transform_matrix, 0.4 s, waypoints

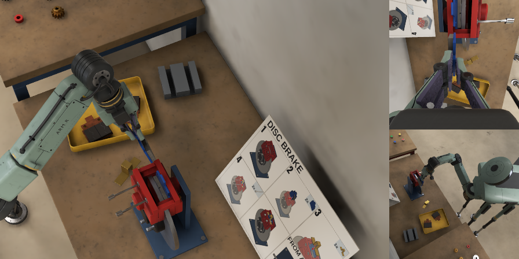R 688 -74 380, 30 -3 -95, -85 -47 -25, 5. Base. Camera 857 -844 1722, -2 51 -86, 100 6 2
matrix: 0.443 -0.846 0.296 0.688 -0.882 -0.471 -0.027 -0.074 0.163 -0.249 -0.955 0.380; gripper: 0.005
base: 0.000 0.000 0.000

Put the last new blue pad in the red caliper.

matrix: 0.499 -0.862 0.094 0.724 -0.861 -0.505 -0.062 -0.164 0.101 -0.050 -0.994 0.376; gripper: 0.000
